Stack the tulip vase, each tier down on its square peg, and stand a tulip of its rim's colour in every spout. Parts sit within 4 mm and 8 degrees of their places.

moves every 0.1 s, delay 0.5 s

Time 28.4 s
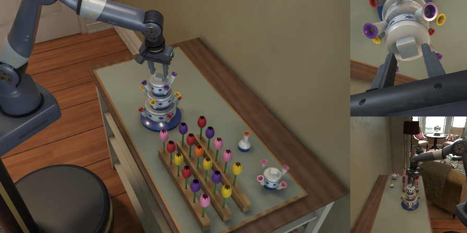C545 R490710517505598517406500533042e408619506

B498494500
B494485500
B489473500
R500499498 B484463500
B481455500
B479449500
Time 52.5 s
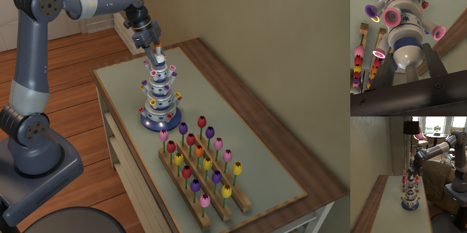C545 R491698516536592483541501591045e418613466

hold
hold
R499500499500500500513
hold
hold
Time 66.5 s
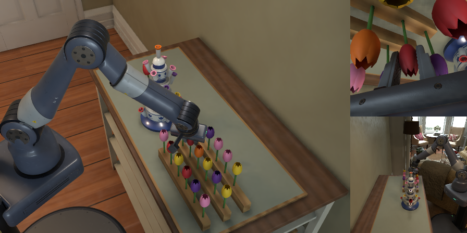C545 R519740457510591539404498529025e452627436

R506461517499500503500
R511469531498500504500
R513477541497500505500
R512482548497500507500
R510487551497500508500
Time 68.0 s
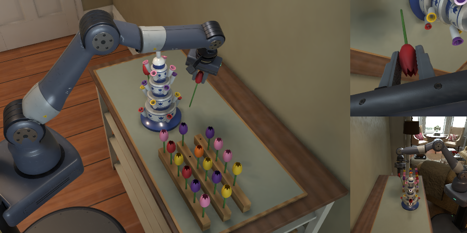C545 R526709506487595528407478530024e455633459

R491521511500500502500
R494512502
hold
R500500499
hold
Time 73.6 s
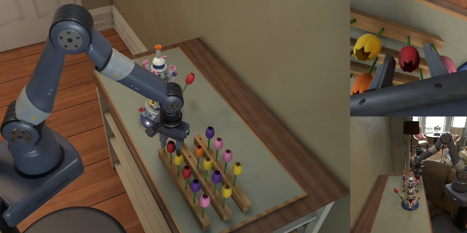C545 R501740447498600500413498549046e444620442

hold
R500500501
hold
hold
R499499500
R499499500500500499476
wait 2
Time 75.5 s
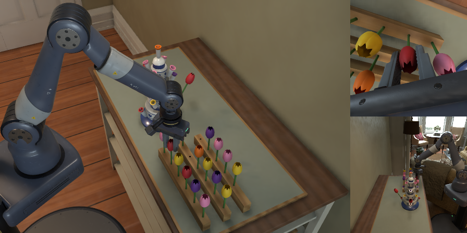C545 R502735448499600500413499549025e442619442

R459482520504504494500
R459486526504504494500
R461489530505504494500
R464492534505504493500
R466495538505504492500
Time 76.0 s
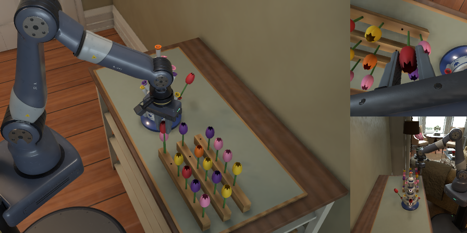C545 R492715451504600503414502551024e420609441

R470498541505504493500
R474500543505504493500
R478503545505504493500
R482506547505503493500
R487512547505503494500
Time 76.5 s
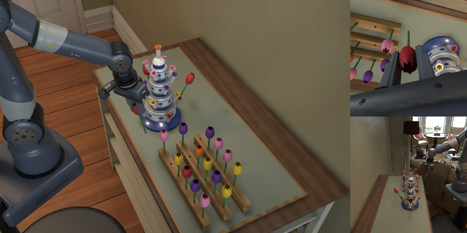C545 R471710468518598510419509558024e395605438

R492518545504503495500
R499522534503502496500
R504522520502501497500
R504514508
R502505502
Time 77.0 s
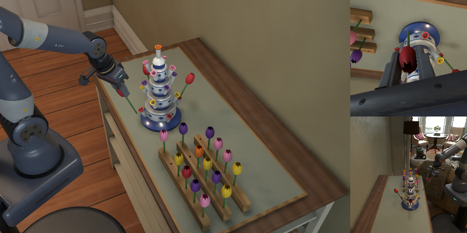C545 R459712491532594516425515565024e393605437

hold
hold
hold
hold
hold
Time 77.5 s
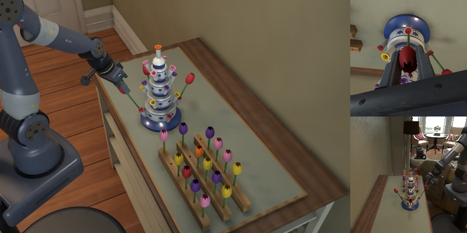C545 R459721501536592517427516567024e401605447

R501500499
hold
R501499500
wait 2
R502504500
R505509502
R507516503
R509521504
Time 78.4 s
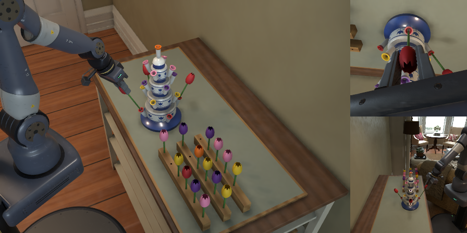C545 R460721501536592517427516567024e401605447

R509521504
R507517503
R504509501
hold
hold
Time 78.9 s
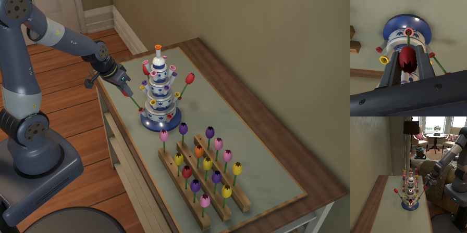C545 R463727503536592517427516567024e407607453

R500500499500501500518
hold
hold
hold
R499497499
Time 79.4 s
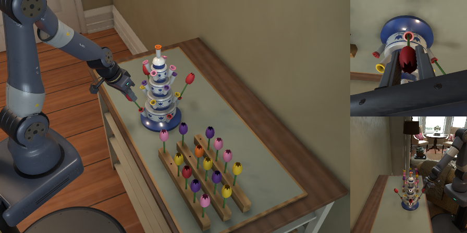C545 R465732504536592517427516567024e411609457

R494484497500499500500
R490471493500499500504
R493468484499499501500
R501472476498499503500
R513478466498498504500
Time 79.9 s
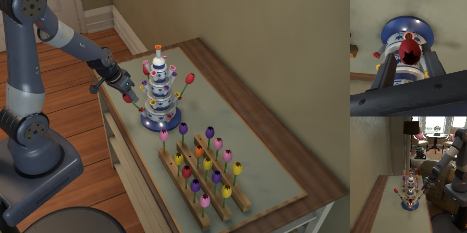C545 R464732503536592517428516567042e411609457

R523484458498497505500
R528490455497497505500
R530494453496497505500
R531498454495497506500
R532500454495497506500
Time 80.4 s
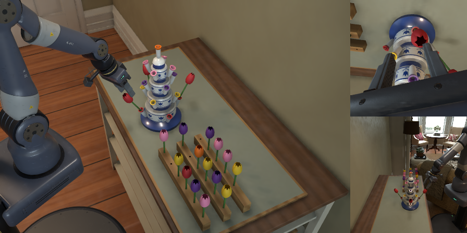C545 R464717493533593516426515565046e399605443

R532502455496497506500
R531503454496496506500
R532504453495496506500
R531505455495497506500
R532507455495497506500
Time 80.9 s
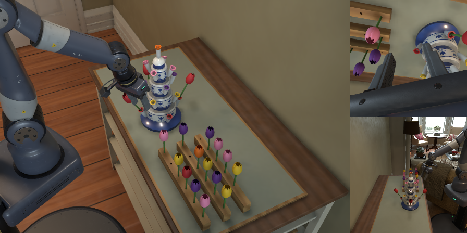C545 R480714470521597513421510560046e404605441

R531508455496497506500
R531511454496497505500
R529514457496497504500
R526519461496497504500
R523525466497498504500
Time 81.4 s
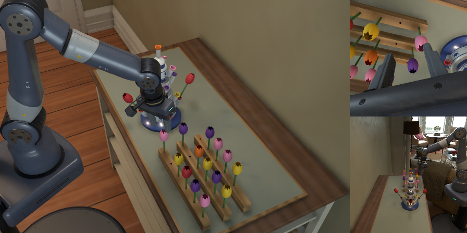C545 R497716446509599507416504554046e422609439

R514532479498499502500
R506535491498499501500
R500532498
R499525500
R499514500
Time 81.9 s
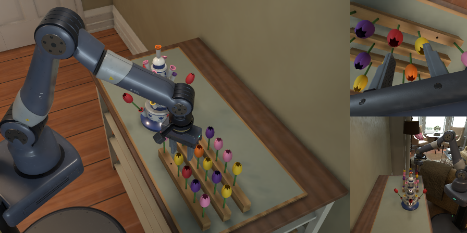C545 R513725424500600502413499549046e443619431

hold
hold
hold
hold
R499499501
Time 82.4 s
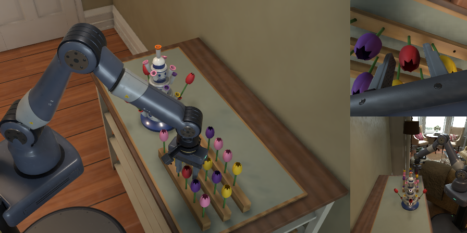C545 R514740421499600500413499548046e451626430

hold
R499499501
hold
hold
R499499500500500500476
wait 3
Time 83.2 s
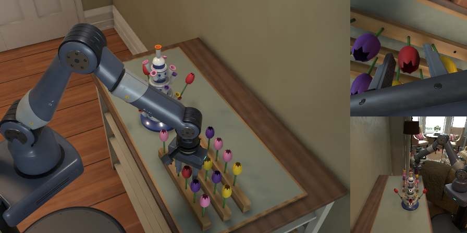C545 R514740422499600500413499549046e451626430

hold
hold
R499497500
R499484500
R500469500500500500497
R500460500
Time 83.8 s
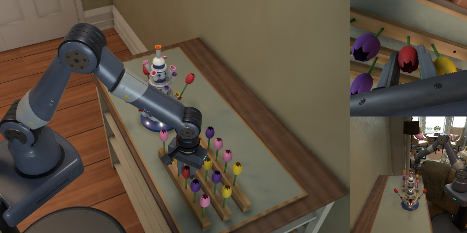C545 R514740422499600500413499549027e451626430

R501459503501501500500
R506462514503502501500
R510467526504502503500
R507475538506503504500
R500480546507504504500
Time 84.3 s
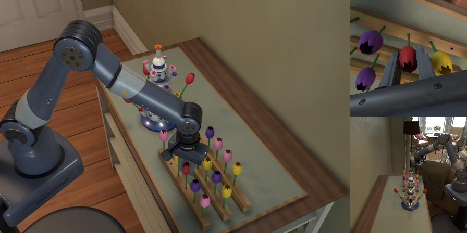C545 R514731422499600500413499548025e446622431

R490485550508505505500
R481490550509505505500
R476495549510505505500
R475499548509505505500
R480502551509505505500
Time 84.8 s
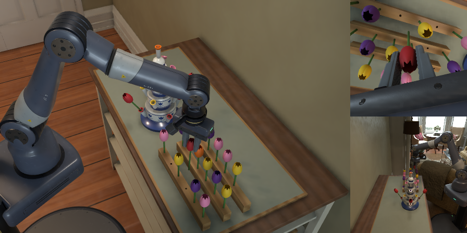C545 R517714432496600506414493551025e443620434

R488506551509504505500
R496512550508504505500
R501517547507504504500
R502520535506503503500
R500521522504502502500
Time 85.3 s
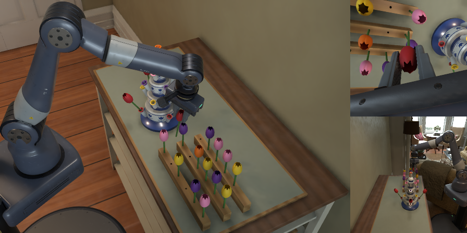C545 R506710461487596523422476557025e438617442

R499514510
hold
hold
R500499499
R500500500
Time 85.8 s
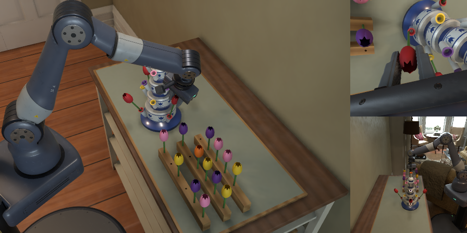C545 R505717483482592535428463558025e443621448

R499504501
R498509503
R496515506
R495520508
R495521509
R496517507
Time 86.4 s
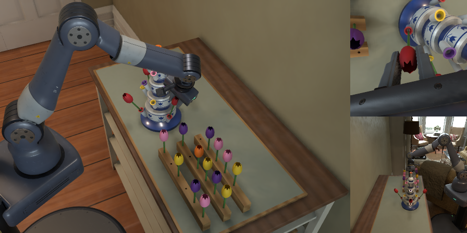C545 R505721486482591537428462558025e446622449

R498509504
hold
hold
R499500499499500500517
hold
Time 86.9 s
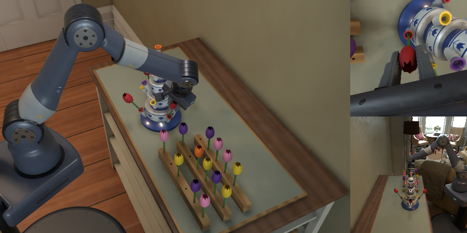C545 R503730490481591537428462558025e449625452

hold
hold
R500497499
R502485495501500500500
R504473488501500499504
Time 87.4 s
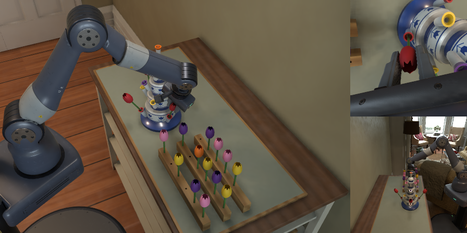C545 R503732490482591536428462559033e449626452

R505470478500501497500
R504474469499501495500
R501480459499501492500
R499486452499502490500
R497492450498502489500
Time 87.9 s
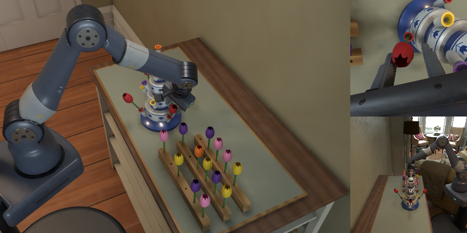C545 R504728489482591537428462558042e447624451

R496496450498502489500
R496500450498502489500
R497505449498502488500
R499511450498502488500
R500517454498502490500
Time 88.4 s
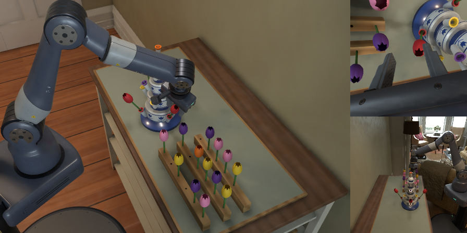C545 R505717469495593536426473561046e436615441

R502524463498502492500
R505530474498501493500
R507531490499501495500
R508530502499501498500
R507527508
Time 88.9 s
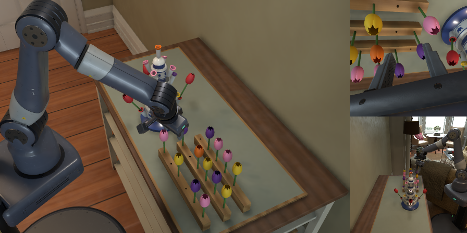C545 R504719442517593533424491564046e429612431

R506520507
R503511505
hold
hold
hold
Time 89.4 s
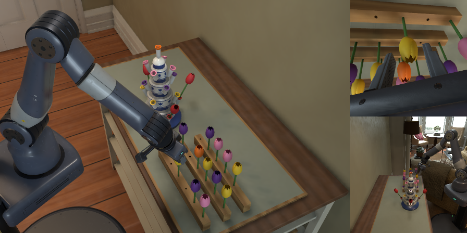C545 R507735434525592531425499566046e439618428

R499500500500500500476
hold
hold
R500499500
hold
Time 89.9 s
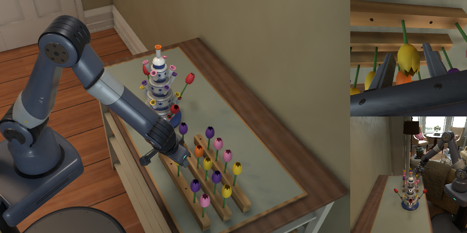C545 R509739436526592531425499566046e442619428

hold
R500491500
R500475500
R499461500
R498453502
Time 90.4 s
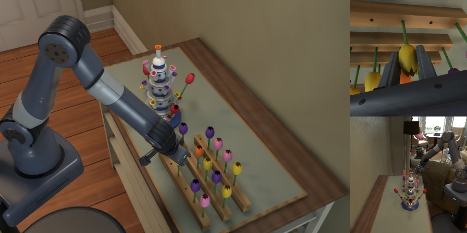C545 R509740436525592531425499566026e442619428

R496451508499500501500
R492454519497500501500
R490460529496500501500
R491465537497500501500
R494470542497500502500
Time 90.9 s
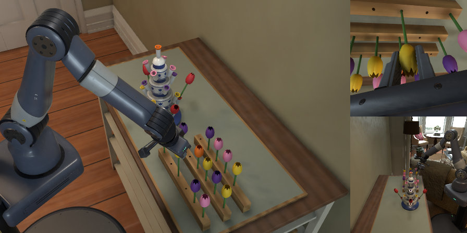C545 R509728436526592531425499566024e436616429

R498475545496500502500
R501478547496500502500
R504480547496499501500
R506482548496499501500
R507484549496500502500
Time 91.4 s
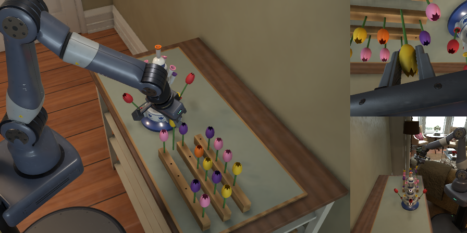C545 R504704452523594525425501566024e417608438

R509486548496500502500
R510487550496500502500
R510489549495500502500
R510490550495500501500
R510491550496500501500
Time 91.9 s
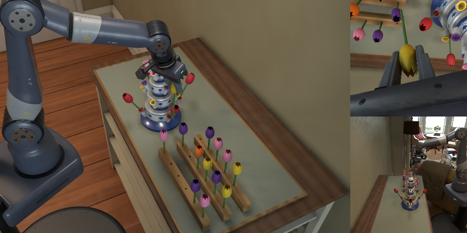C545 R506693478520597516424505565024e418608445

R508492550496500502500
R506494550496500502500
R505495552496500501500
R502498551496499501500
R497501550496499501500
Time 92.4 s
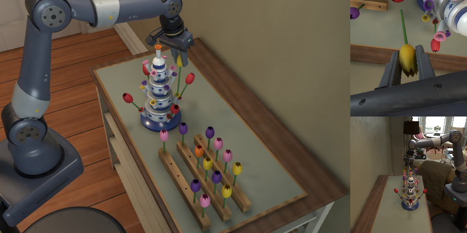C545 R511688502518598508424509565024e427613456

R491506549497500501500
R484512546497500501500
R480520535497500501500
R478528519498500501500
R481532506498500501500
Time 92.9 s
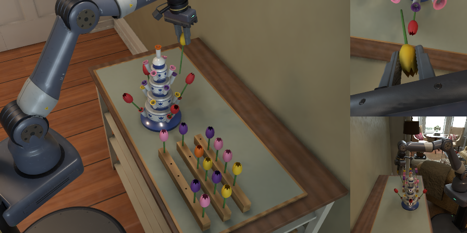C545 R514686530514599499423512563024e439626474

R487530496
R493522493
R497510494
hold
hold
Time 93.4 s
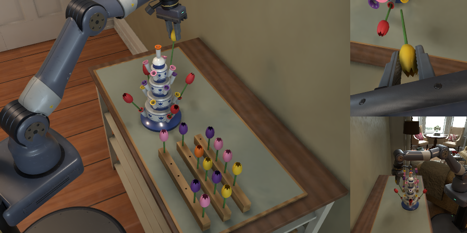C545 R503698549512599493423514563024e439637490

hold
hold
hold
R500499498
hold
hold
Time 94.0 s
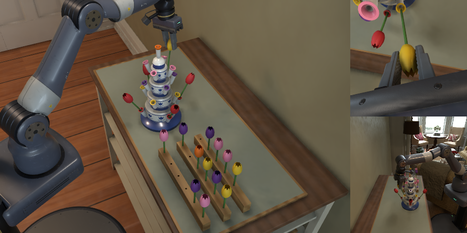C545 R501704547512599493423514563024e438635488

hold
R498503497500499499500
R497508495500499498500
R496515492
R496520490
R497520490
R497516492
R498509495
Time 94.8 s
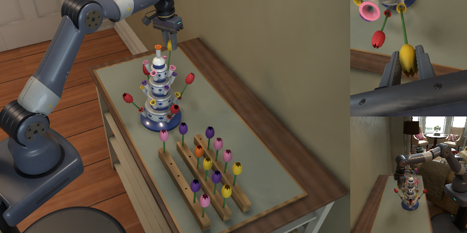C545 R501705546513599493423515562024e438635488

hold
hold
R499499499
R499499499500500500518
hold
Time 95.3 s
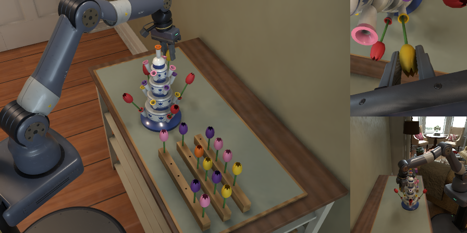C545 R500715542514599493423515562024e437632486

hold
hold
R499497499
R498483499
R496469499500500500504
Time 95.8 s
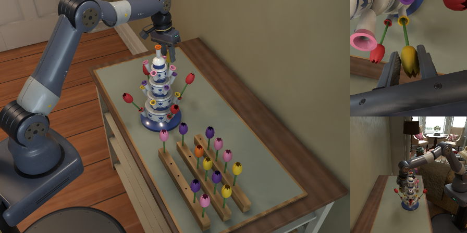C545 R500716542514599492423516562038e437632486

R499463490
R505465479500499501500
R512469465501498502500
R516476456
R518484450501498501500
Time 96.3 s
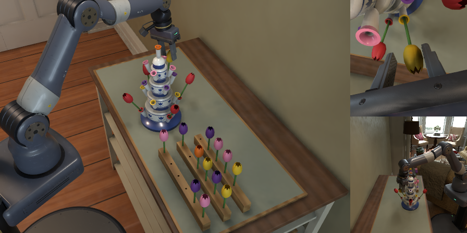C545 R499711542514599492423516562044e436632486

R518491448500498502500
R518498447500498502500
R517503448501498502500
R517507447501498502500
R516510448500498502500
